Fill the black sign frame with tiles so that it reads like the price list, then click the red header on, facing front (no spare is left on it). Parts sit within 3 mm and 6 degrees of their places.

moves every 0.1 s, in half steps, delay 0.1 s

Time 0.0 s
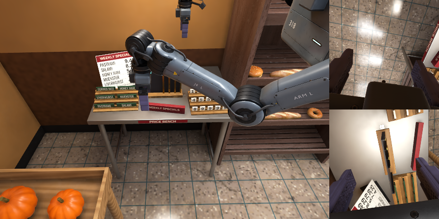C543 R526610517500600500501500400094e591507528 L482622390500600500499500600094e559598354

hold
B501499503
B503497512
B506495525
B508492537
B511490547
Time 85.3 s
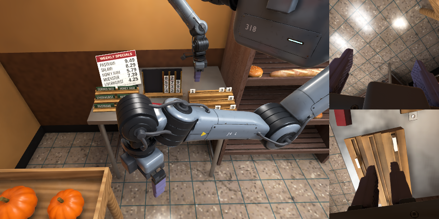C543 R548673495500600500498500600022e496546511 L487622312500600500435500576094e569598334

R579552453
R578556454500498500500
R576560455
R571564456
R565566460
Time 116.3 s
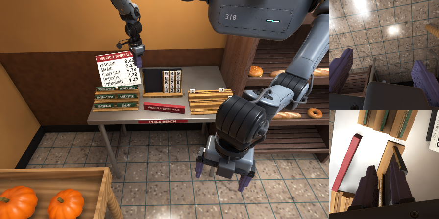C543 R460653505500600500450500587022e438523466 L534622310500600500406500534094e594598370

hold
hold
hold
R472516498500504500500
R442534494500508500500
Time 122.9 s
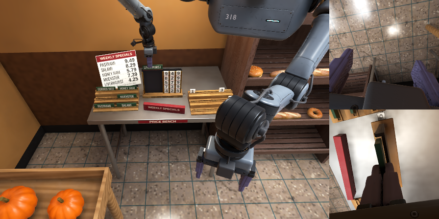C543 R476661517500600500500500600007e440536481 L534622310500600500406500534094e594598370

R498520501
R498522501500502500515
R498514501
hold
hold
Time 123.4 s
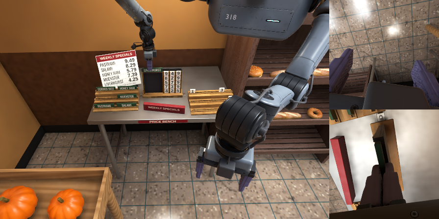C543 R476665517500600500500500600007e441539484 L534622310500600500406500534094e594598370

hold
hold
R499496498
R488476494
R470460489
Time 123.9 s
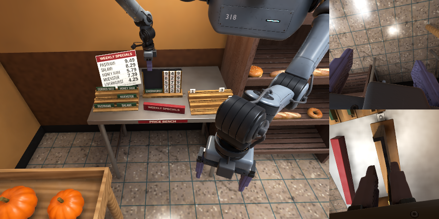C543 R476664517500600500500500600022e441538483 L534622310500600500406500534094e594598370

R441472478500498500500
R419496466
R411516462499498498500
R412532464
R417546467500498500500
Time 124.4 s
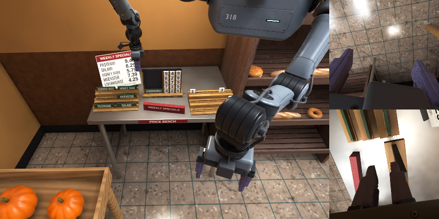C543 R456662510500600500499500600022e439529474 L533622310500600500406500534094e594598370

R422556468
R432566472501498502500
R441574475
R455584480500498500500
R467590487
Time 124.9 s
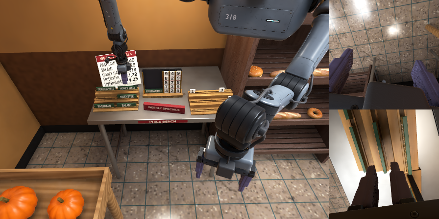C543 R437680502500600500497500600022e440536479 L533622310500600500406500534094e594598370

R480580492
R491562497
R497534499
hold
R497500499
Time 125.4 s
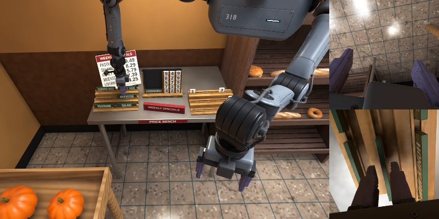C543 R433697500500600499497501600022e444553488 L534622310500600500406500534094e594598370

hold
R503502501
R501514502
R500526500
R502528499
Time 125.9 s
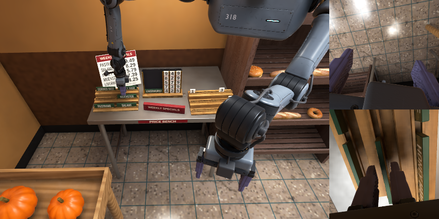C543 R433699500500600500497500600022e444554488 L533622310500600500406500534094e594598370

R499522498
hold
R500502500
hold
R501500502502500499478
hold
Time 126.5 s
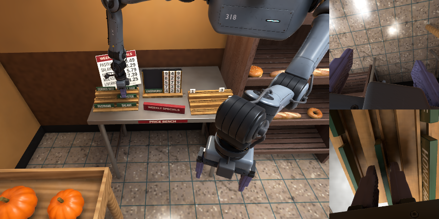C543 R433703500500600500497500600022e446559490 L533622310500600500406500534094e594598370

R499500498
hold
R500500500
hold
hold
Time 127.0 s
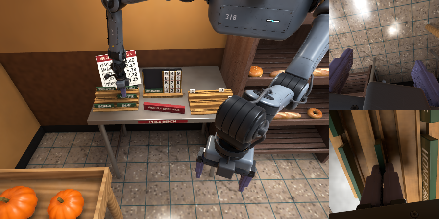C543 R433703500500600500497500600007e446559490 L533622310500600500406500534094e594598370

hold
R500486500
R500460500
R498432501
R504414502
R513408505
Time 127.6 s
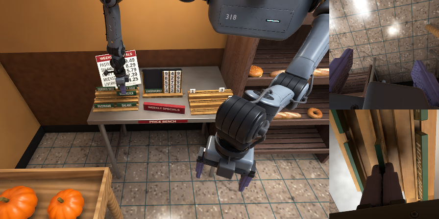C543 R433694500500600500497500600007e443550487 L534622310500600500406500534094e594598370

R526410509
R539414514500502500500
R550422519
R560430524
R570440527497502499500
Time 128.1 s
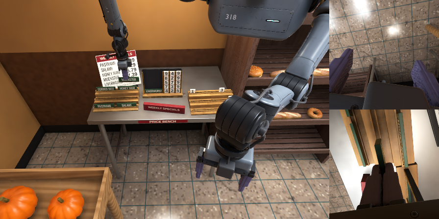C543 R442670503500600501498499600007e439530475 L533622310500600500406500534094e594598370

R576450530
R580458532500502500500
R583466533
R587476535499502498500
R578492532
